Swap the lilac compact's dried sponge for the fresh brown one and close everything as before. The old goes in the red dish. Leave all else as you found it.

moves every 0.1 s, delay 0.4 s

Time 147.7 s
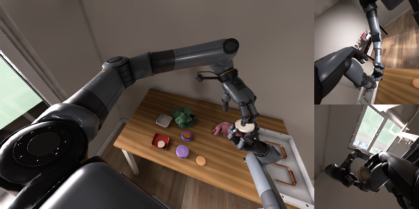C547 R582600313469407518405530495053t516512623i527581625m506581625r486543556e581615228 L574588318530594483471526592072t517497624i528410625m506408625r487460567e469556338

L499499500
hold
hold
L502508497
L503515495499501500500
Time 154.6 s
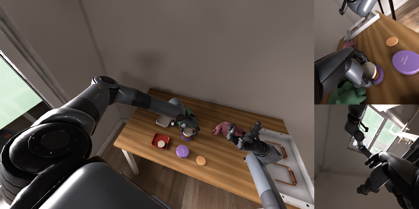C547 R582600313469407519405530495074t516501624i528591625m506592625r487541566e581615228 L547666347500600500402500520053t517489624i527420625m506420624r486457556e448573335

L501508500
L501516499501500500500
L501517499
L501512500
L500508499
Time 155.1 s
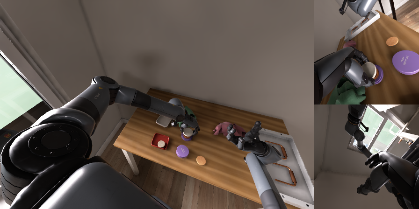C547 R582600313469407518405530495074t516501624i528591625m506592625r487541566e581615228 L547667347500600500402500519053t517489624i527420625m506420624r486457556e448574335

L500506499
hold
hold
hold
hold
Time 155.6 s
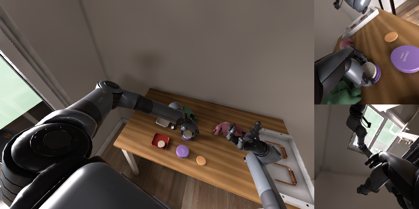C547 R582600313469407519405530495074t516501624i528591625m506592625r487541566e581615228 L547673346500600500402500519053t517489624i527420625m506420624r486457556e450578334

L499499500
hold
hold
L501499500
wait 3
Lt500494500i500502500m500503500
Lt499500500i500501500m500501500
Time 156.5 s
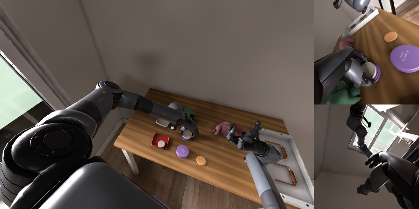C547 R582600313469407518405530495074t516501624i528591625m506592625r487541566e581615228 L547673346500600500402500519053t517489624i527420625m506420624r486457556e450578334

Lt500501500i500499500m500499500
Lt500502500i500498500m500498500
Lt501502500i500497500m500497500
Lt500502500i500497500m500497500
Lt500505500i501493500m500494500r500502504
Lt500503500m500494500r500503506
Lr500502507
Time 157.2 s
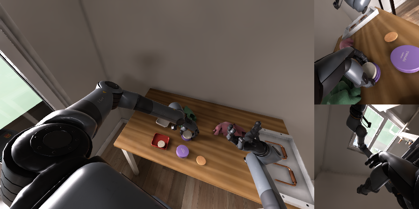C547 R582600313469407518405530495074t516501624i528591625m506592625r487541566e581615228 L547673346500600500402500519057t517492624i527418625m506418624r486457556e450578334

Lr500501506
L500498500r500500505
L500493500
L499489501
L498488501
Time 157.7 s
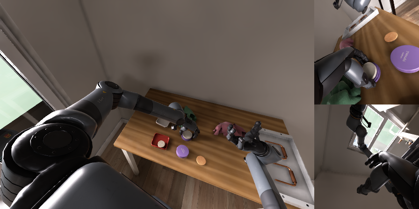C547 R582600313469407519405530495074t516501624i528591625m506592625r487541566e581615228 L547673346500600500402500519067t517495624i527412625m506411624r487460563e450578334

L497491501
L498495500
L500498500
hold
hold
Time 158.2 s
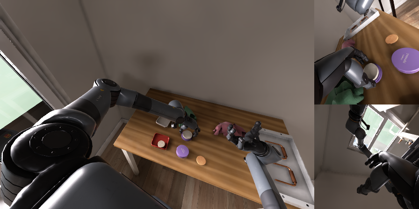C547 R582600313469407518405530495074t516501624i528591625m506592625r487541566e581615228 L547668347500600501402500519068t517495624i527412625m506411624r487460566e448575335

hold
Lt500497499i500505500m500506500
Lt500491499i499510499m500511500
Lt500490500i499511500m500512500
Lt500488500i499512500m500512500
Lt500489500i499512500m500512500
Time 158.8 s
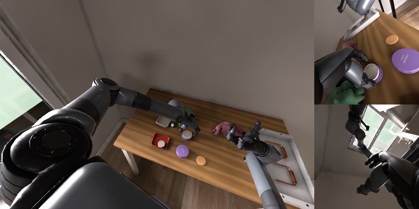C547 R582600313469407518405530495074t516501624i528591625m506592625r487541566e581615228 L547668347500600500402500519066t517495624i527412625m506412624r487460566e448575335

Lt500490500i499512500m500512500
Lt500491500i500505500m500505500
Lt500492500i500505500m500505500
Lt501490497i499506498m500506498r500500499
Lt499500500i500502500m500502500r500500501
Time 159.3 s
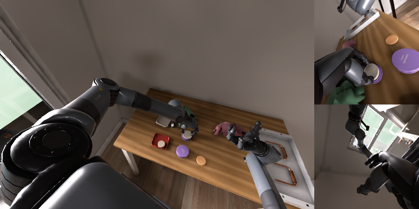C547 R582600313469407519405530495074t516501624i528591625m506592625r487541566e581615228 L547668347500600500402500519032t517479624i526431625m506431625r487460566e448575335

Lt500497499i500502499m500502499r500500501
Lt501483495i499508498m500507497r500500498
Lt500501501i500499501m500499501r500500499
Lt500496499i500501500m500502500
L500502500t499510503i500494502m500495502r500500501
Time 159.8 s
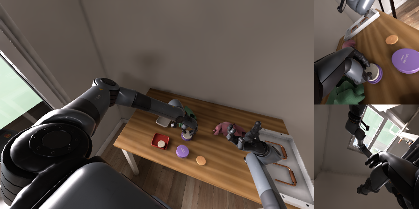C547 R582600313469407518405530495074t516501624i528591625m506592625r487541566e581615228 L547668347500600500402500519019t517471623i525436624m506437624r487460567e448575335

L501506500m500497501r500500501
L501509499
L501508500
L500506500
L499507500i500499500
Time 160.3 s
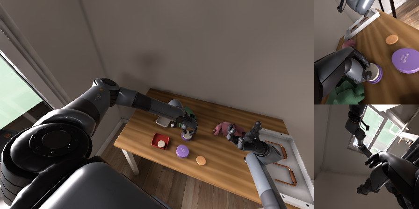C547 R582600313469407518405530495074t516501624i528591625m506592625r487541566e581615228 L547669347500600501402500519016t517469623i525436625m506437624r487460566e449576335

L499509500
L498512500
L498514500t500499500
L498516501i500497501
L498517501
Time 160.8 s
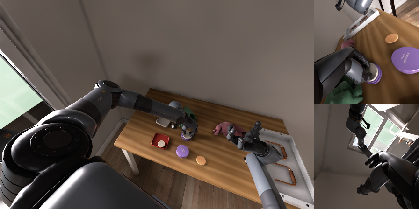C547 R582600313469407518405530495074t516501624i528591625m506592625r487541566e582615229 L548671347501600501402501519019t517472624i525437624m506436624r487460566e450578335

Lt500498500
Li500496501m500498500
L497517501499500500500t500497500
Li500495501
Lm500499501
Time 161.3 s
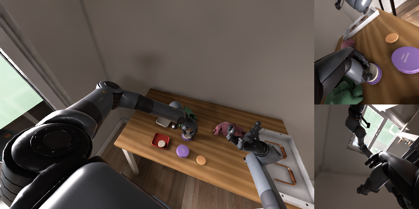C547 R582600313469407518405531496074t516501624i528591625m506592625r487541566e582615229 L549671348500600501402500519019t517472623i525437624m506436624r487460566e451578336

L498513500t500495499i500499500m500501500e501502500
L498508500t501491498i500502500m500504499r500500498
L498501500t501487497i500505499m500506498r500500497
L499494500
L499488500t499505501i500497501m500497501r500500502
